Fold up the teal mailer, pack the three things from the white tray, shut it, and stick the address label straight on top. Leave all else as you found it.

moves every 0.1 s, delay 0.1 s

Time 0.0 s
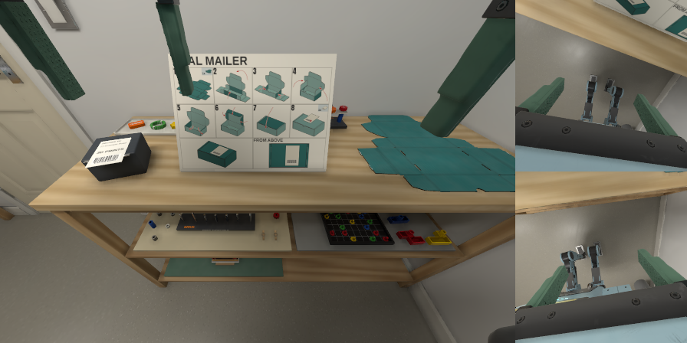C543 R556521289500600501599500511110e617481245 L467520304499600499599501511110e408496268 E494543

hold
R500498500 L500498500
R500495499e501496500 L500495499e501503505
R500490499e501491500 L500490499e501502508
R500485499e501486500 L500485500e502495505
R500481500e500482499 L500481499e502486500
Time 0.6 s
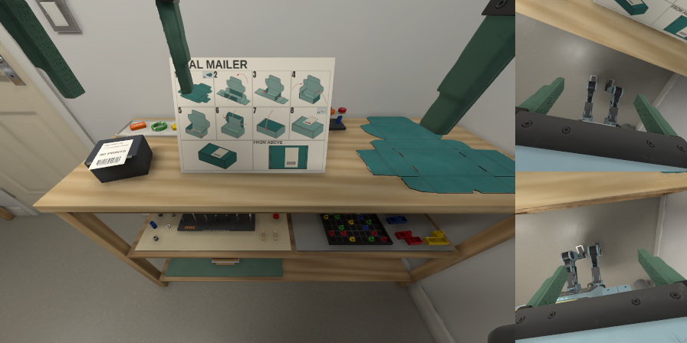C543 R556521290500600501599500511110e617482245 L467520304499600500599501511110e408500270 E494543

R500477500e499480498 L500477499e503480497
R500474500501500500500e498479498 L500474499e504477496
R500476500e498479498 L500476500e504478496
R500479500e499480498 L501478500501500500500e503479497
R500480500e499480499 L500480501e502480497
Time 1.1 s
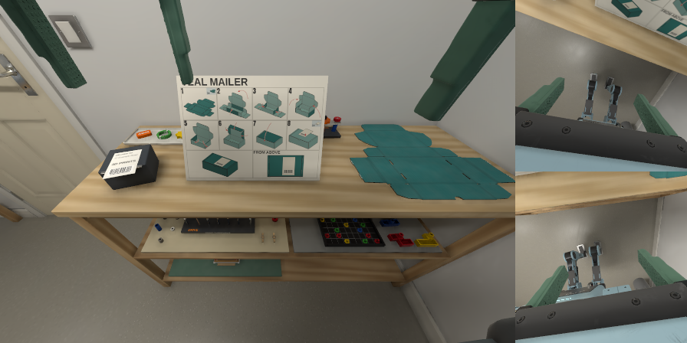C543 R556519293500600502599500510110e616483248 L466518307499600500599501511110e409501272 E494543

R500479500e499479499 L500479500e502478496
R500478500e498479498 L500479500e502478496
R500480500e498480498 L500480500e502480497
R500481500e499481499 L500481500e502481497
R500479500e499480498 L500479500e502479497
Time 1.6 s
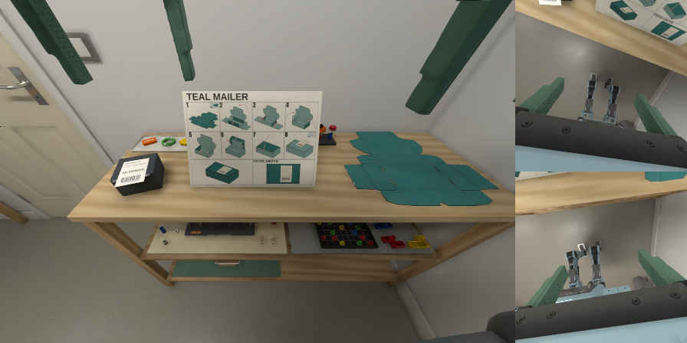C543 R556519296500600502599500511110e615483250 L466518310500600500599500511110e410500273 E494543

R500479500e499479498 L500479500e502479497
R500479499e499478498 L500478500e502478497
R500478500e499478497 L500478500e502478497
R500479500e499478497 L500479500e502478496
R500479500e499478497 L500478499e502478496
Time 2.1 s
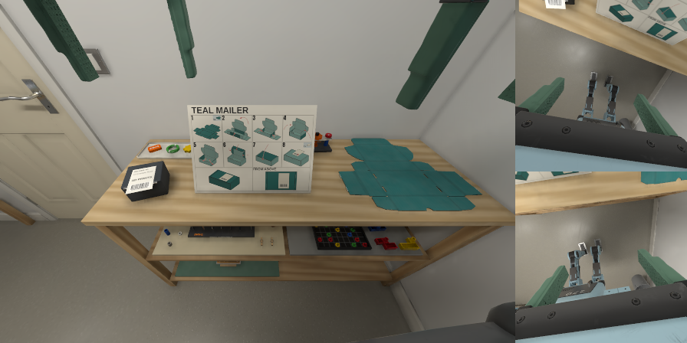C543 R555519299500600502599500510110e614483252 L466518313499600500599500511110e411501275 E494543

R500478499e499477496 L500478499e502479497
R500478499501500500500e499476496 L500478500501500500500e502479496
R500478500e499476496 L500478500e502478496
R500478500e498476496 L500478499e503478495
R500479500e497476496 L500479500e503479495
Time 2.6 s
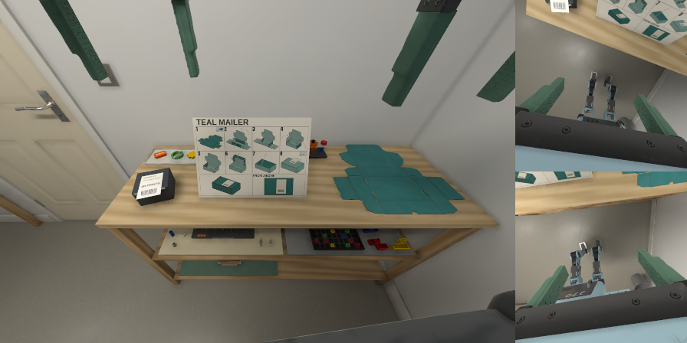C543 R555521304500600502599500511110e613484255 L465519318500600501599500511110e412502278 E494543

R500480500e498476496 L500480500e504479495
R500481500e497475496 L500481500e504479495
R500483500e497475495 L500483501e504480494
R500486501499500500500e496476496 L500487502e504481493
R500491502e496482498 L500493502499500500500e504487495
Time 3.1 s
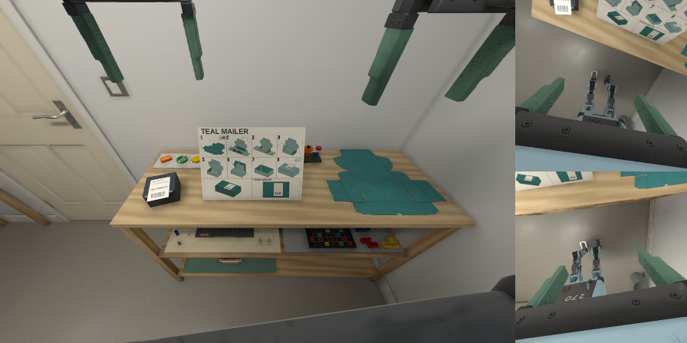C543 R554523311500600502599500511110e611483260 L464522326500600501599500511110e413503283 E494543

R500497503499500500500e498491501 L499497502e503494498
R500502503 L499502503499500500500
hold
hold
hold
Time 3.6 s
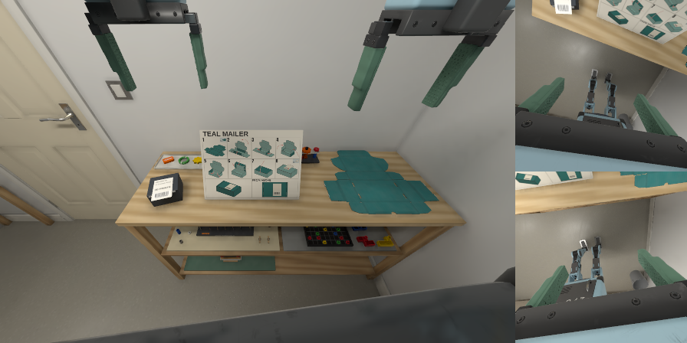C543 R553528317500600500599500510110e609484265 L464527332500600499599500511110e413506287 E494543

hold
R499504504500505508460e514513506 L514508504499496492460e498501500
R498510510499512517460e526524509 L530519510497491482460e496509504
R498514517498519525460 L544525515494486473460e494522511
R498514520497524530460 L552524516491482468460e493531514
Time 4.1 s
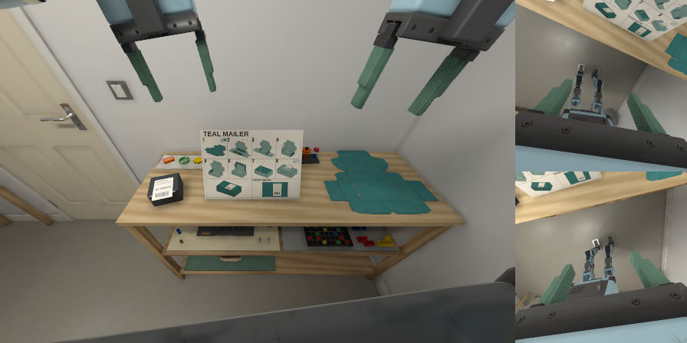C543 R553531320484599501599516499080e615489267 L472532334517599497597484520080e413508288 E494543

R499513517493528530460 L550521511486479468460e493537515
R500508513490530526460 L542513504481478472460e493537512
R502508508484531523460 L532510497474478477460e493534509
R503507503479530521470 L524507492469479481470e492530506
R505506502477528520500 L520504490466481484500e493526504
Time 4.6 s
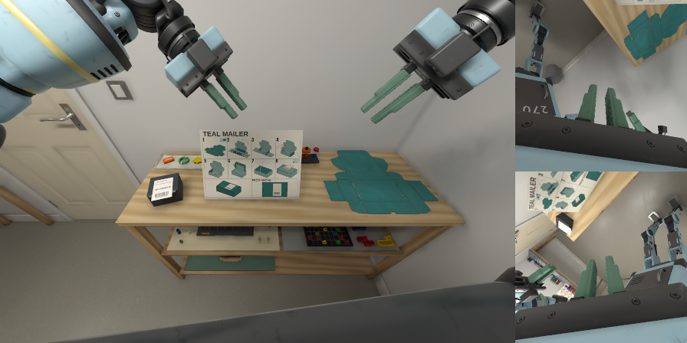C543 R553537327440580505565552444008e631505265 L494541337565574484564459565008e409525294 E494543

R505504502476528519500 L518502491465482486500e494524503
R505502504475527519500 L516499493464484488500e495522502
R505503505473526520500 L513498495463485489500
R506502507472525520500 L511496498462486490500
R507501508472524520500 L509494500462488491500
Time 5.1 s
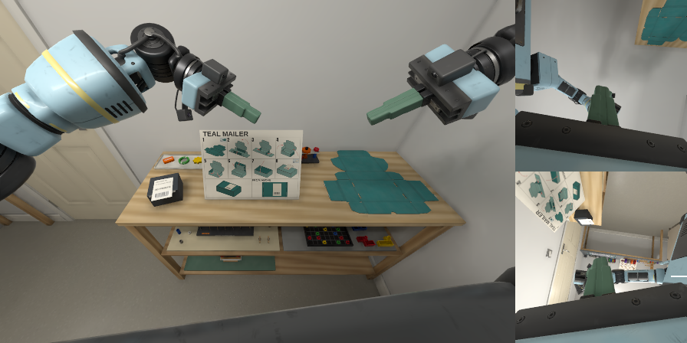C543 R555539329418556509508528404000e639518260 L503541333586540469532504595000e406538296 E494543

R508501509472523521500 L507494501460489492500
R509501510471522521500 L506493503460491492500e496517499
R510500512470521522500 L504493505460492492500
R511500513470520522500 L502494508460494493500
R512501514470519522500 L500494510459495493500
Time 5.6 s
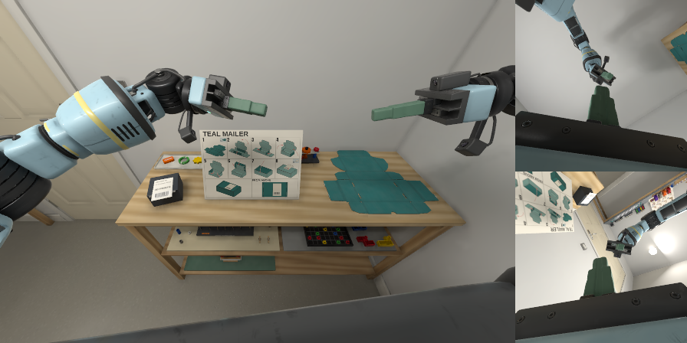C543 R560540335407529523468469410000e645532255 L506538335595503470521566572000e404549296 E494543

R512501515469518523500 L499493511459497493500
R513503516469516524500 L498495512459498493500
R514503516469515525500 L497496514459500493500e497512497
R515504517469514525500 L496497516460501493500
R514505517469513526500 L495498517460502492500
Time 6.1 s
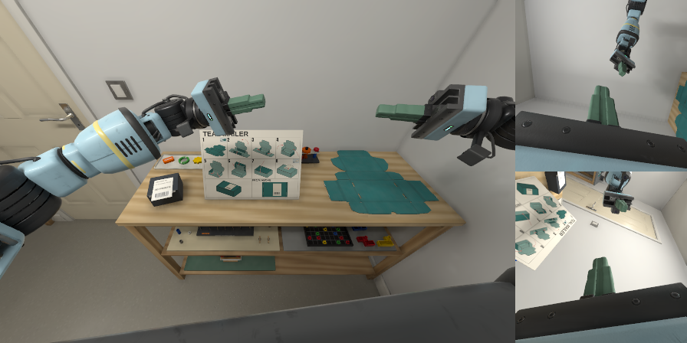C543 R567541343409506542474414455000e648547251 L505535342595472483529595508000e403558294 E494543

R512507517469511527500 L494500517460503492500
R509507517470509529500 L493502517460504491500
R507508518472507530500 L493502518460506490500
R507510518472506530500 L494505519460507490500e499509498
R509511519472506530500 L494506519461508490500e499507498
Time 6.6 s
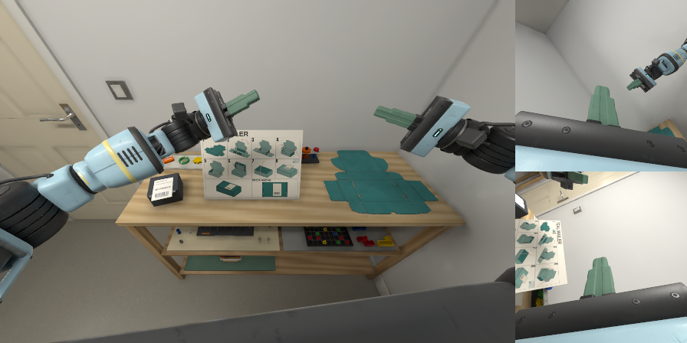C543 R572544352418490557516401506000e648556250 L502535350589454503540573445000e402565293 E494543

R511516521472507530500 L494507518462508489500e499508497
R516532530475514524500 L495508517462509488500
R522550539476521515500 L495511517462510487500
R526562542474525509500 L496512517462510487500
R528568540472527506500 L496513516462511486500
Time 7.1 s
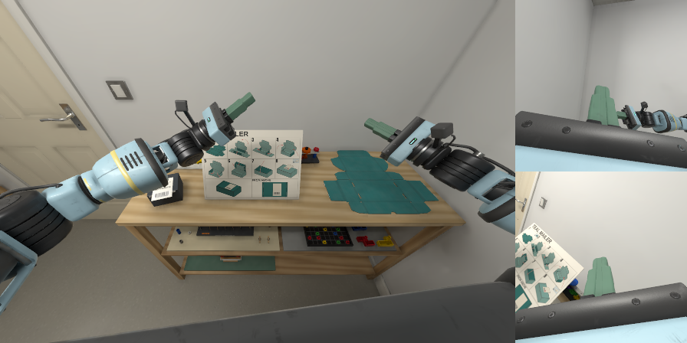C543 R581562369444491582566435538000e645568253 L499540361580446528533500406000e402569292 E494543

R525571533471527505500 L497512514464511485500
R521574527468526505500 L498515514464512485500e501505499
R512572518465524505500e480523529 L500514513464512484500e501502500
R503567510463521505500 L501518512465511486500
R491554501465515504500 L507533513469504497500
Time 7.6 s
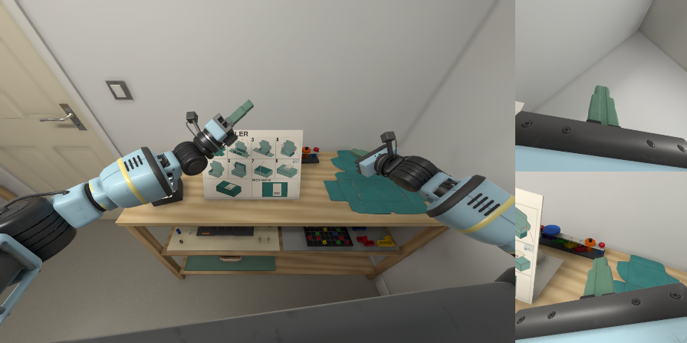C543 R590601383484541590589466531000e637580264 L498548369573451547504434425000e402573291 E494543

R483540495468511503500 L512547515474497510500
R480530491472508503500 L515549511478496515500
R482517491480504502500 L511537505485498512500
R486507492486501501500 L505526501490499509500e527550483
R488503492489500500500 L501521501492498508500e525540485
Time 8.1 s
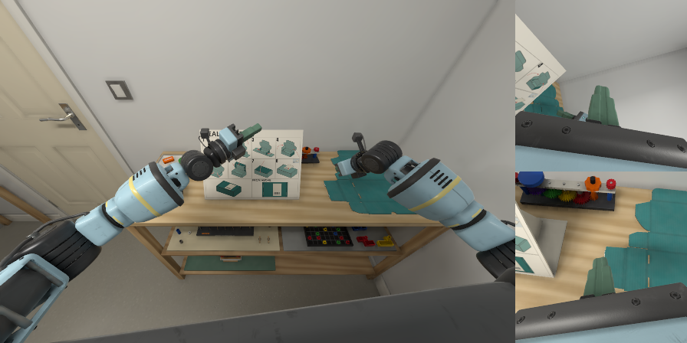C543 R582618381493578562595486529000e625586280 L504568374577484562517411457000e408587287 E494543

R487502493489501500500 L501522502492497507500e519525490
R487504493489501500500 L501521502493498507500e512513495
R486503493489500501500 L502519502493498507500e509507498
R487504492489500501500 L502520501492498507500e508505499
R482500489487500500500 L503531497487498513500e507504500
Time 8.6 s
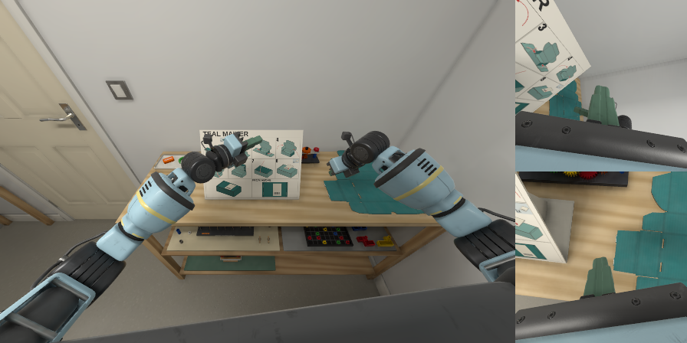C543 R574619377492589544595493531000e619586287 L505579375575504566530409471000e417600282 E494543

R475495483482499500500 L500550490480497522500e506500502
R476494484483498500500 L495561482474495528500e503495505
R487495492 L488558475473495531500
L480549468474496533500
R501500500500500500500 L474538461474497534500
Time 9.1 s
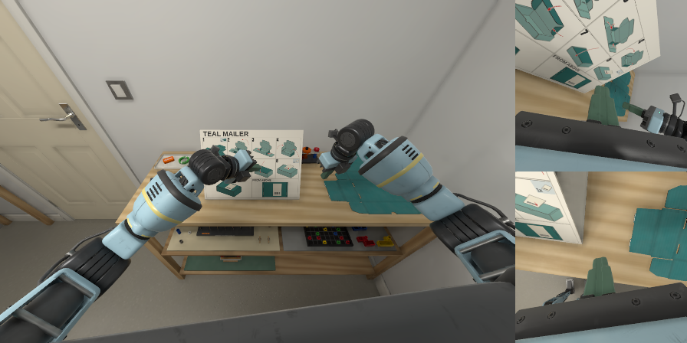C543 R565618370492597523594500533000e611584295 L502606366556560558569428508000e419599284 E494543

L467526456475497535500
L461515452476497535500
L461504455479497532500e503475515
L468495463483498527500e500472515
L478493476489499518500e499475512
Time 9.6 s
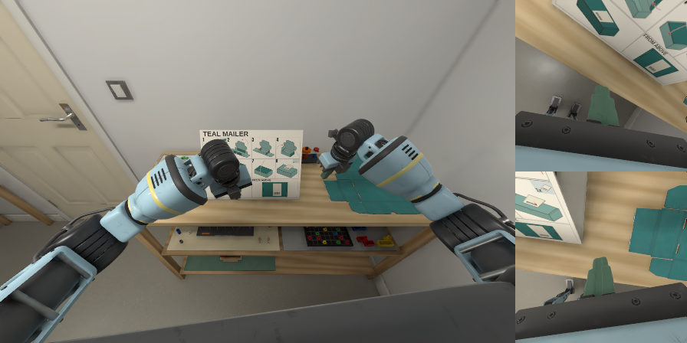C543 R565618371492597523594500533000e611584295 L484616344504596527594488532000e419588291 E494543

L489497489494500508500e499487506
hold
hold
hold
L501500500500500500500
hold
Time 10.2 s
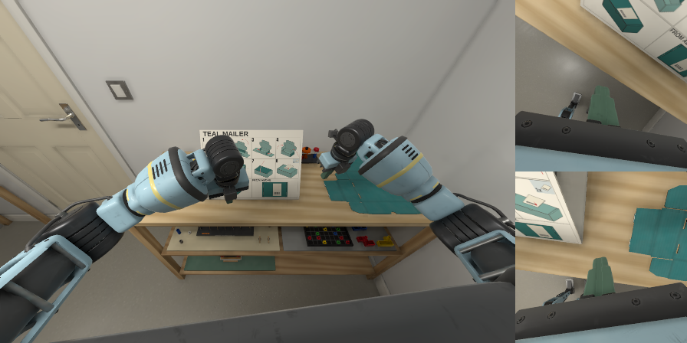C543 R565618371492597523594500533000e611584295 L480615339492598519594501533000e419581294 E494543

Re494508500
Re487517499
R499500500e483521498
Re481521499
Re480520498
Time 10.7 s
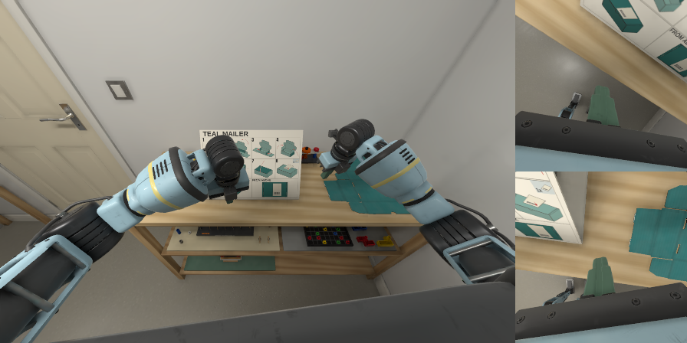C543 R565618371492597523594500533000e607590295 L480615339492598519594501533000e419581294 E494543

Re478519498
Re477517499 L500499500
Re477516499
R500501500e482512499
Re491505500
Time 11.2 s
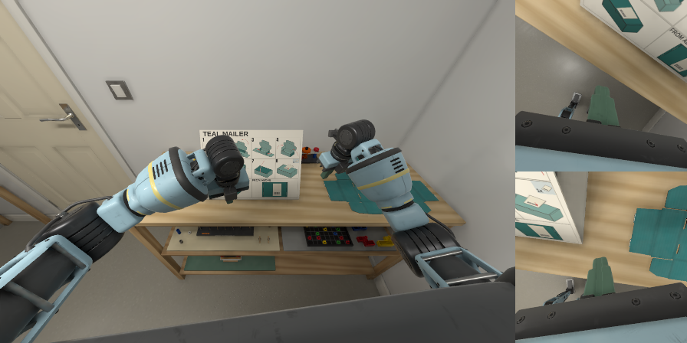C543 R565618371492597523594500533000e595600294 L480615339492598519594501533000e419581294 E494543

hold
hold
hold
B501499499
B504496497
B507491494
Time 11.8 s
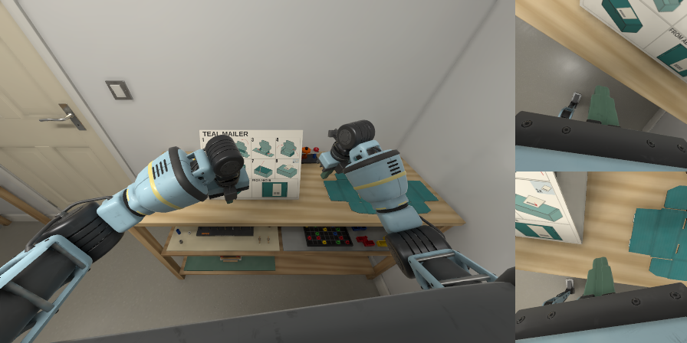C543 R565618371492597523594500533000e593601294 L480614339493598519594501533000e419581294 E494543

B511487491
B514483489
B517479486
B520475483
B523472481
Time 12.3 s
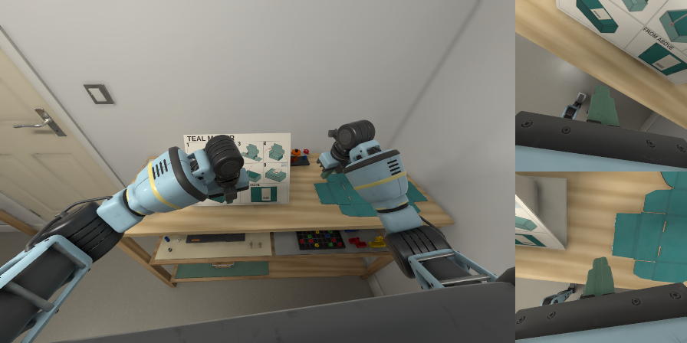C543 R565617371492597523594500533000e592601293 L480615339493598519594501533000e418581293 E494543

B526469479
B527466478
B528464476
B530463475
B531462474
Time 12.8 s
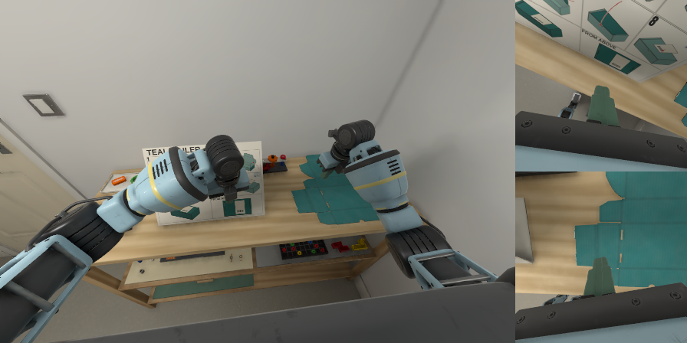C543 R565618371492597523594500533000e591601293 L480615339492598519594501533000e417581292 E494543

B532461474
B531461474
B531461474
B530462474
B529464476
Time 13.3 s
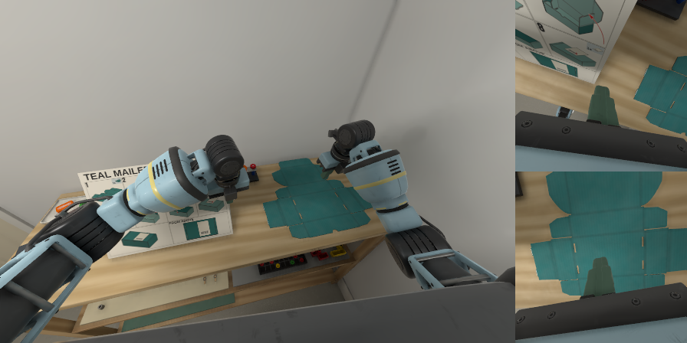C543 R565618371492597523594500533000e590601293 L480615339492598519594501533000e416581292 E494543

L499500499 B528465477
B526468479
B524471480
B521474482
B518478485
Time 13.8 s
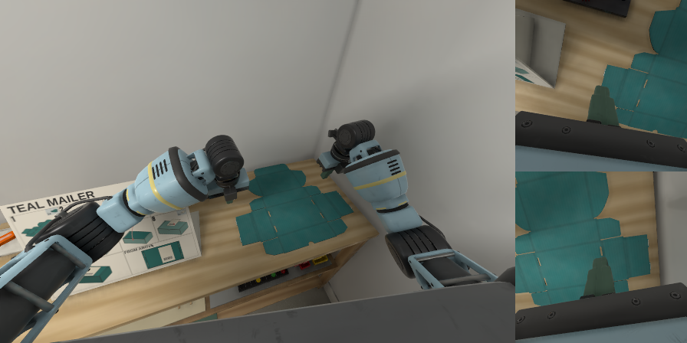C543 R565618371492597523594500533000e591601293 L480615339492598519594501533000e417581292 E494543

B515481487
B512485490
B509489493
B505494496
hold
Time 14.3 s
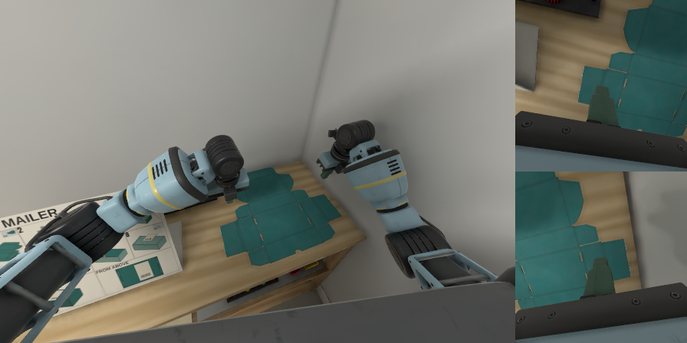C543 R565618371492597523594500533000e592601294 L480615339492598519594501533000e418581294 E494543

hold
hold
hold
hold
R500507508494500498500 L497508509494500497500e497492502
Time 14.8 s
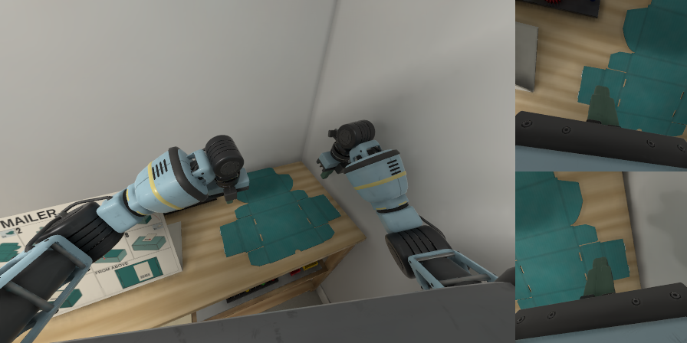C543 R565618371492597523594500533000e593601294 L480615339492598519594501533000e419581294 E494543

R499513515489500496500 L493517516489500495500e498491503
R498520520487499496500 L491525520489500495500e502498502
R497526519487499496500 L494531517490500495500
R498529517489500496500 L496536515492500496500
R497537512 L498542511
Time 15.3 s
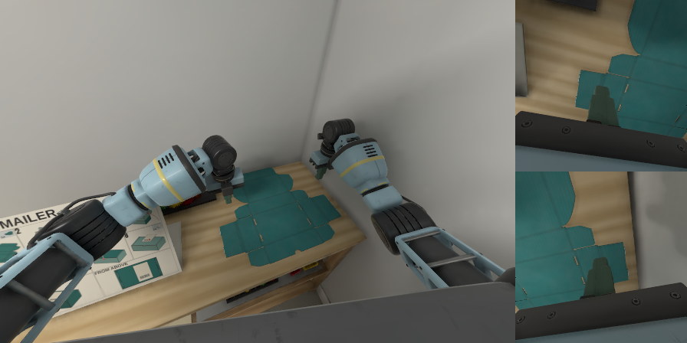C543 R564627379498600503594501534000e585592303 L477626347500600502594499533000e420580295 E494543

R497544508 L499547507
R497539505500500500500 L500540505
R498526504 L500528504
R499513502 L500513502
L499504500
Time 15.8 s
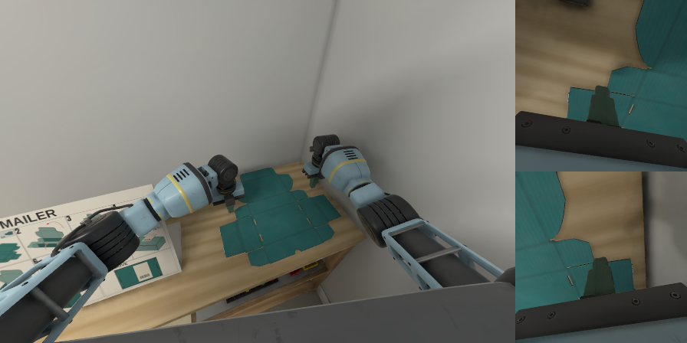C543 R563644382500600499594501534000e577590306 L476645350501600500594499533000e425587293 E494543

hold
hold
R499515499 L502514500500500501500
R497529498500500499500 L503527500
R497529498 L503527500
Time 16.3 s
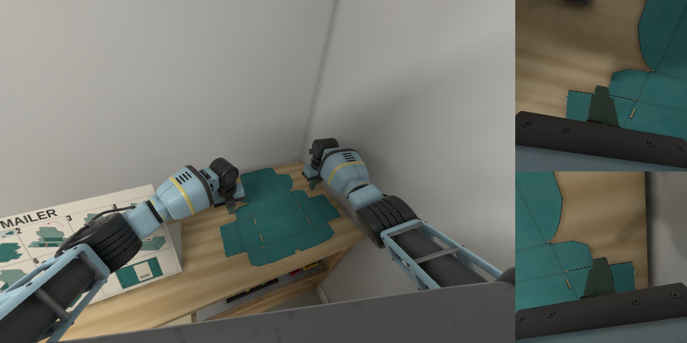C543 R563650382500600500594500534000e576590306 L477650351500600500594500533000e426588293 E494543

R498516500 L502516501
R500506500
L500503499
R500501499 L500500500
hold
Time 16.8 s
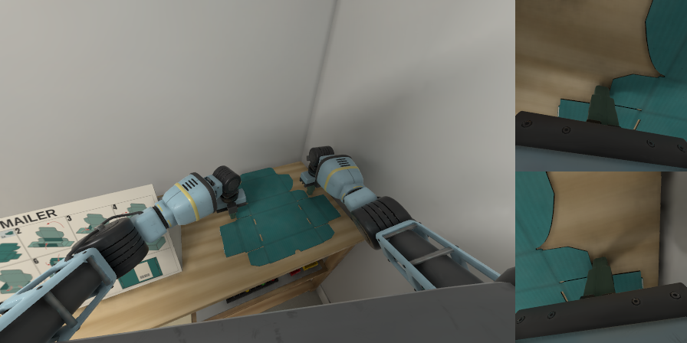C543 R562656382501600500594500534000e573591306 L477656351500600500594500533000e429591292 E494543

hold
R500502500 L500501500
R500503500 L500502500
hold
L500502500
